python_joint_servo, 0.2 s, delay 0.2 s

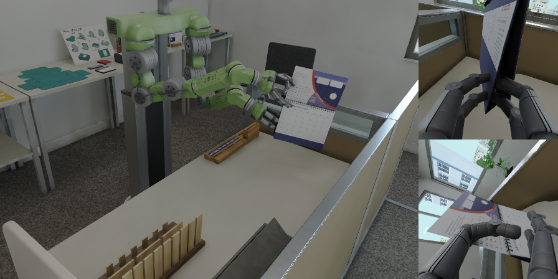R joints -17 3 96 20 44 -56 142, 706 85 436, 76 61 -24, 11 -49 -87, 30, tips 18 28 101, 18 74 147, -18 74 146, -18 -19 146. L joints -23 -8 49 82 118 82 -72, 659 116 240, 86 27 -42, 34 -94 9, 0, tips 18 8 146, 18 -3 143, -18 -6 144, -18 5 146. Torso joints 651. Base. Camera 1270 -1231 939, -53 70 -48, 78 62 4
right.servo_j([-0.292, 0.045, 1.682, 0.355, 0.770, -0.981, 2.483])
right.gripper.move(0.030)
right.move_thumb(0.018, 0.028, 0.101)
right.move_index(0.018, 0.074, 0.147)
right.move_middle(-0.018, 0.074, 0.146)
right.move_ring(-0.018, -0.019, 0.146)
left.servo_j([-0.397, -0.144, 0.850, 1.426, 2.054, 1.423, -1.251])
left.gripper.move(0.000)
left.move_thumb(0.018, 0.008, 0.146)
left.move_index(0.018, -0.003, 0.143)
left.move_middle(-0.018, -0.006, 0.144)
left.move_ring(-0.018, 0.005, 0.146)
torso.move(0.651)
base.move(0.000, 0.000, 0.000)

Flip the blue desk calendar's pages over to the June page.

right.servo_j([-0.195, 0.026, 1.563, 0.426, 1.049, -0.950, 2.285])
right.gripper.move(0.029)
right.move_thumb(0.018, 0.029, 0.102)
right.move_index(0.018, 0.074, 0.146)
right.move_ring(-0.018, -0.016, 0.146)
left.servo_j([-0.398, -0.144, 0.845, 1.427, 2.052, 1.413, -1.243])
left.move_thumb(0.018, -0.020, 0.128)
left.move_index(0.017, 0.024, 0.125)
left.move_middle(-0.019, 0.026, 0.124)
left.move_ring(-0.019, -0.031, 0.120)
